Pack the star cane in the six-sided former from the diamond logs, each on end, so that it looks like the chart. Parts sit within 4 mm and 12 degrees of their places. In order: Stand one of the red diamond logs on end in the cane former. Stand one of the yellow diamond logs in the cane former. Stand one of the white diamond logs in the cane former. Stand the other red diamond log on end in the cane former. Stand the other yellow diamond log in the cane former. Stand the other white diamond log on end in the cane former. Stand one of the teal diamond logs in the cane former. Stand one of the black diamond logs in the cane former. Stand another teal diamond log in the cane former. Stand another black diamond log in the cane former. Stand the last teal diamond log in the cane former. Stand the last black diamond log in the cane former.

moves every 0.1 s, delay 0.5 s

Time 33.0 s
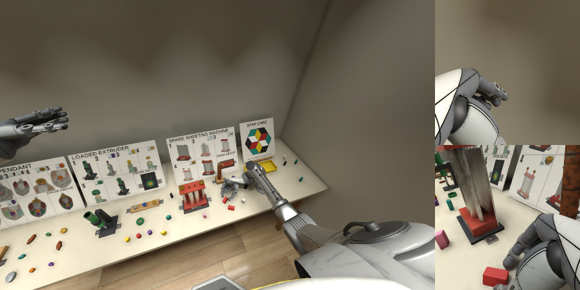C542 R515696352465574443415500553014t515530634i517572635m507547580r489544571e575641288 L392554334572501569569488428103t509510633i525388635m507387635r489387631e355591204

R500500500499500491500
Rt500501499i499500500
Rt500503499
Ri498501500
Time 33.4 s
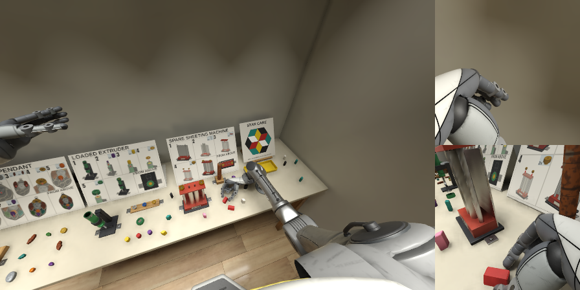C542 R515696352464574443415500553014t515530634i517572635m507547580r489544571e575641288 L392554335572501569569488428103t509510633i525388635m507387635r489387631e355591204

Rt500503500i498500500
Rt501505500i499497500
Rt501505500
Rt501505500i500496500
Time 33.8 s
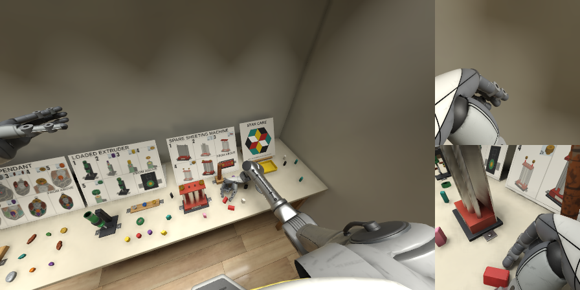C542 R514696353473576442416510553016t515527634i517572635m507547580r489544571e575640289 L392554335572501569569488428103t509510633i525388635m507387635r489387631e355591204

Rt501504500i500496500
Rt501504500i500496500
Rt501504500i500495500
Rt500504500i500495500
Rt500500499i500499500
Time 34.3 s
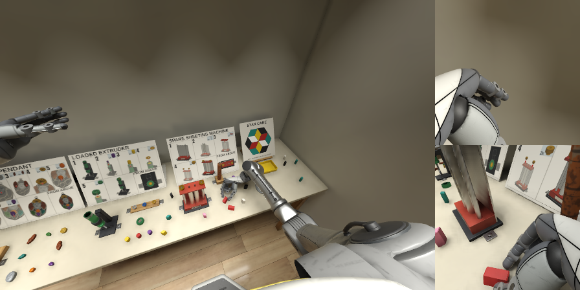C542 R514696353472576442416510553010t516533634i517570635m507547580r489544571e575640289 L392554335572501569569488428103t509510633i525388635m507387635r489387631e355591204

Rt500504498i500495498m500500499r500500499
Rt501509497i501491497m500500497r500500497
Rt501510497i501491497m500500496
R502500499t500509498r500500497
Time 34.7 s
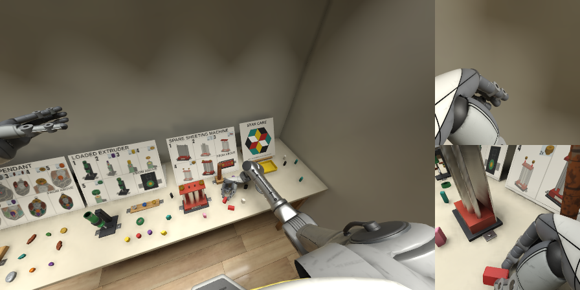C542 R514696353472576442416510553004t516537634i517566636m507547580r489544571e575640288 L392554334572501569569488428103t509510633i525388635m507387635r489387631e355591204

R502495499t500509498m500500497r500500497
R502487499501499500500t500507498i501494498m500500497r500500497e500501499
R504477500505497498500t500504499i500498500m500500497r500501497
R508472501509495495500t500504499m500500497
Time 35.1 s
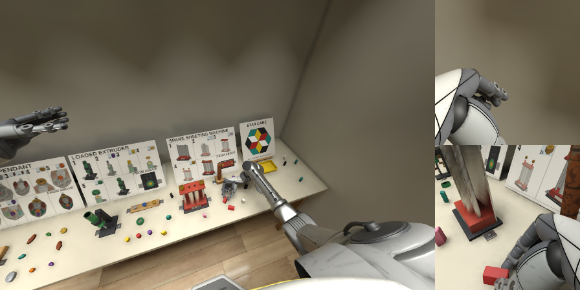C542 R514696353473576442416510553002t517538634i517564635m507547578r489544569e575640288 L392554334572501569569488428103t509510633i525388635m507387635r489387631e355591204

R514473502513494493500t500505499i501496499r500501498
R518477504514493493500t500506498i501495498m500501498r500501499
R521481505515492493500t500507498i501494498m500501498r500501498
R522484505515492494500t501508497i501494498m500501497
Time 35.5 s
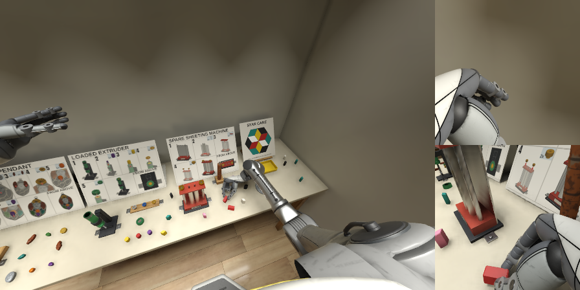C542 R515693352474577443415510552002t516538634i517564635m507547574r489544565e576641287 L392554334572501569569488428103t509510633i525388635m507387635r489387631e355591204

R523487505515493494500t500509497i501493498r500501498
R524489506516493494500t500507498i501494498m500500498
R525491506516492495500t500506498i500495498
R526492505516492495500t500502499i500498499m500500501r500500501
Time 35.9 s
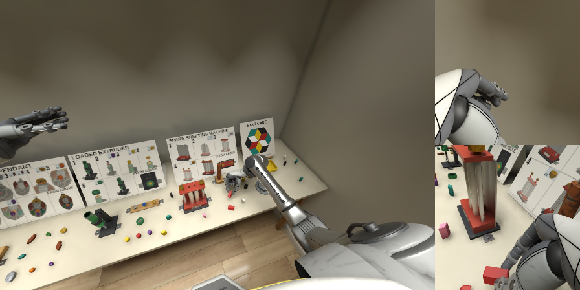C542 R522682355487590457412509546002t516538634i517564635m507548571r489545563e582640286 L392554334572501569569488428103t509510633i525388635m507387635r489387631e355591204

R526493505516493495500t500503499m500499503r500499502e516497489
R526495505516493496500m500499503r500499503
R526496505516493496500m500499503
R526496505517493496500
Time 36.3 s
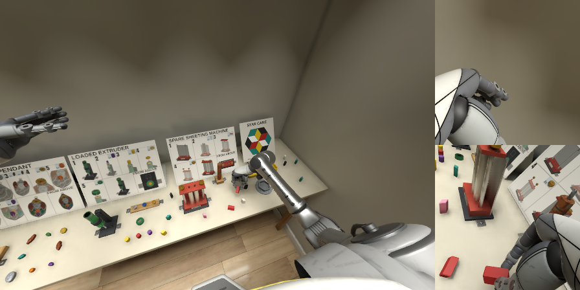C542 R532677358499598479408508538002t517538634i517564635m507549568r489546561e591638284 L392554334572501569569488428103t509510633i525388635m507387635r489387631e355591204

R526497505517493497500
R526498505517493497500
R527499505517493498500
R527500505517493498500
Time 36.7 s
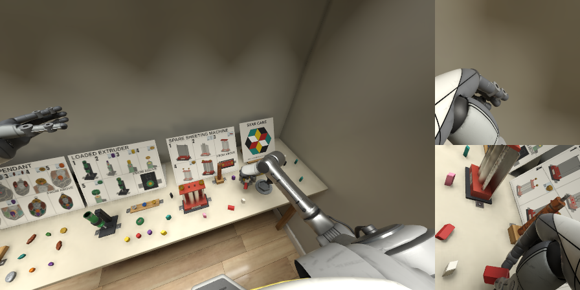C542 R543675362507600504405506529002t517538634i517565635m507547571r489545563e599636278 L392554335572501569569488428103t509510633i525388635m507387635r489387631e355591204

R526501505517492499500t500504499r500499501e513495480
R526502505517492499500t500504499
R525503505517493499500t500503500
R524504504517493500500
